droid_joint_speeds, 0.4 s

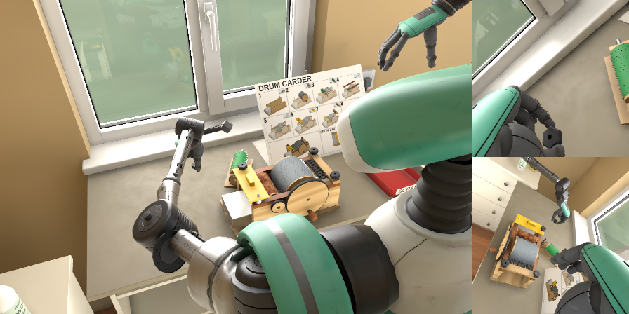R joints 91 53 -40 70 104 -113 -45, 477 -335 1280, -1 1 -100, 28 96 1, 96, tips 15 -12 123, 21 106 124, 4 106 125, -13 107 122, -28 104 102. L joints 69 27 -57 61 46 -64 24, 686 195 969, -2 1 -100, -100 7 2, 10, tips 15 -31 124, 15 -68 125, 6 -45 62, -10 -42 56, -22 -42 51. Torso joints 316. Base. Camera -215 330 1655, 77 -23 -59, -32 -95 -5

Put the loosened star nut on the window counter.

[0.00, 0.00, 0.00, 0.00, 0.00, 0.00, 0.00, 0.00, 0.000, 0.000, 0.000, 0.000, 0.000, 0.000, 0.000, 0.000, 0.000, 0.000, 0.000, 0.000, 0.000, 0.000, 0.000, -0.12, -0.24, -0.03, -0.53, -0.14, 0.38, -0.01, 1.00, 0.000, 0.000, 0.000, 0.000, 0.000, 0.000, 0.000, 0.000, 0.000, 0.000, 0.000, 0.000, 0.000, 0.000, 0.000, 0.000, 0.000, 0.000, 0.000]
